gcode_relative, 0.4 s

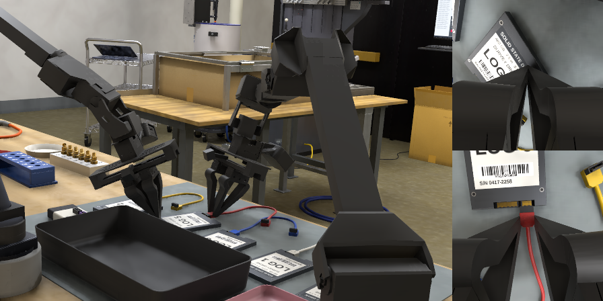R 397 -46 865, -30 14 -94, 38 92 2, 13. L 298 2 870, 25 -37 -90, -41 80 -44, 0. Camera -444 -658 1206, 80 57 -22, 59 -81 5

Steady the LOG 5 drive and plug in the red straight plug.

T1 G91 G1 X-2.6 Y1.1 Z-0.3 A-0.2 B0.3 C-0.2 S8.2
T2 G91 G1 X-0.2 Y0.4 Z-0.2
